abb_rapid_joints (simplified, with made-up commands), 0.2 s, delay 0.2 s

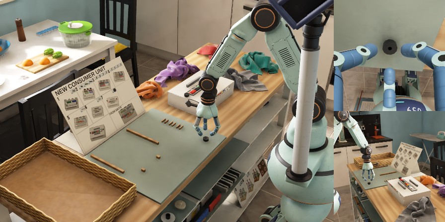R joints -16 21 127 -5 26 134, 359 105 63, 0 -1 -100, -40 -92 0, 38, tips 0 -27 146, 23 13 146, -23 14 146. Torso joints 301. Base. Camera -331 1342 1074, 49 -68 -54, -81 -59 0
MoveAbsJ [-16.1,20.8,126.9,-4.6,26.5,133.5], v10, fine, tool0;
g_MoveTo 37.9;
Set_thumb [0.0,-27.1,146.3];
Set_index [23.3,13.2,146.4];
Set_middle [-23.3,13.7,146.3];
Set_torso [301.2];
Set_base [0.0,0.0,0.0];

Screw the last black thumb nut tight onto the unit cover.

MoveAbsJ [-16.1,22.4,127.3,-4.9,24.6,133.7], v60, fine, tool0;
g_MoveTo 37.6;
Set_thumb [0.0,-27.2,146.3];
Set_index [22.9,12.8,146.3];
Set_middle [-22.8,13.9,146.2];
Set_base [0.0,-0.1,0.0];
